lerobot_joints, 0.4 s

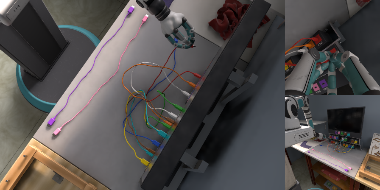R joints -36 69 97 47 -52 -9, 667 262 146, 88 -7 -48, 47 -7 88, 4, tips 0 -15 146, 5 -5 143, 4 5 143, -6 5 144, -16 0 144. Torso joints 875. Base. Camera 748 -245 1274, -11 19 -98, 85 53 1
{"j1.pos": -35.9, "j2.pos": 69.1, "j3.pos": 97.5, "j4.pos": 46.8, "j5.pos": -51.7, "j6.pos": -9.3, "grip.pos": 3, "thumb_x.pos": 0.0, "thumb_y.pos": -15.3, "thumb_z.pos": 145.9, "index_x.pos": 4.8, "index_y.pos": -5.3, "index_z.pos": 142.6, "middle_x.pos": 4.3, "middle_y.pos": 5.1, "middle_z.pos": 143.4, "ring_x.pos": -6.1, "ring_y.pos": 5.4, "ring_z.pos": 143.9, "little_x.pos": -16.2, "little_y.pos": -0.2, "little_z.pos": 144.4, "t1.pos": 875.3, "forward.pos": 0.0, "left.pos": 0.0, "turn_left.pos": 0.0}

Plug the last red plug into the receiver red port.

{"j1.pos": -36.8, "j2.pos": 73.4, "j3.pos": 89.0, "j4.pos": 59.7, "j5.pos": -54.5, "j6.pos": -17.6, "grip.pos": 6, "thumb_x.pos": 0.0, "thumb_y.pos": 4.3, "thumb_z.pos": 133.3, "index_x.pos": -13.5, "index_y.pos": 4.1, "index_z.pos": 127.1, "middle_x.pos": -9.0, "middle_y.pos": -12.7, "middle_z.pos": 126.2, "ring_x.pos": 9.8, "ring_y.pos": -13.3, "ring_z.pos": 125.1, "little_x.pos": 8.8, "little_y.pos": -1.7, "little_z.pos": 128.4, "t1.pos": 875.2, "forward.pos": 0.2, "left.pos": 0.0, "turn_left.pos": 0.0}
